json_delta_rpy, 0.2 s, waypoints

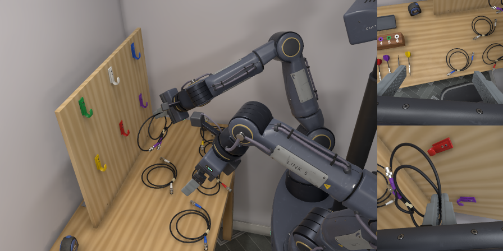R 612 -166 269, 76 -23 -61, 49 -41 77, 4. L 368 237 404, 50 -16 -85, -31 -95 0, 110. Camera 224 837 1013, 21 -77 -60, -97 -23 -5

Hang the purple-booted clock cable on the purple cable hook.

{"right": {"position": {"x": 7.5, "y": -32.6, "z": 7.5}, "rotation": {"roll": -4.6, "pitch": -3.3, "yaw": 7.1}, "grip": 0.00}, "left": {"position": {"x": 0.0, "y": -0.2, "z": 0.0}}}
